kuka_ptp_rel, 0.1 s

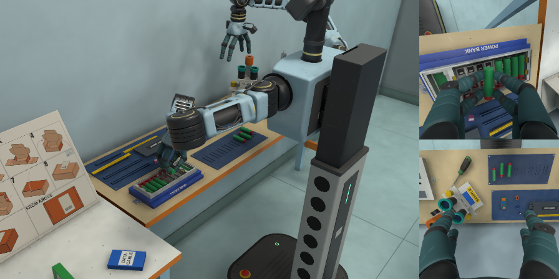R joints 125 35 -103 94 -61 96 147, 456 -130 317, 0 0 -100, 0 100 0, 112, tips 19 -66 131, 19 66 131, -19 66 131, -19 -66 131. L joints 84 86 -102 134 -115 92 132, 328 373 67, -1 32 -95, 15 94 31, 12, tips 19 13 131, 19 -15 131, -19 -15 131, -19 13 131. Torso joints 635. Base. Camera -564 1216 901, 56 -66 -51, -75 -66 3

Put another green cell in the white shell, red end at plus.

L: PTP_REL {A1 -0.43, A2 0.03, A3 -0.13, A4 -0.10, A5 -0.55, A6 -0.41, A7 0.52}
L: GRIP(0.0)
